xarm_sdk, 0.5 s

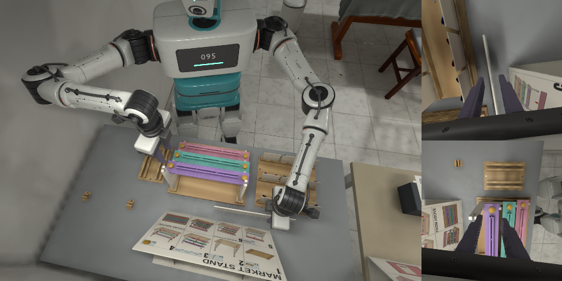R 402 -181 1071, -1 -1 -100, -90 43 0, 40. L 614 171 870, 0 1 -100, 96 -29 0, 32. Base. Camera 723 -49 1730, -47 4 -88, 12 99 -2
right.set_servo_cartesian([402.5, -180.9, 1071.0, 179.8, -0.7, -115.2])
right.set_gripper_position(266)
left.set_servo_cartesian([614.1, 171.2, 870.2, 180.0, -0.4, 73.2])
left.set_gripper_position(211)
base.move(0.0, 0.0, 0.0)

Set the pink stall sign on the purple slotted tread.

right.set_servo_cartesian([402.4, -181.0, 1070.9, 179.8, -0.7, -115.2])
left.set_servo_cartesian([614.0, 172.2, 847.4, 179.9, -0.6, 73.2])
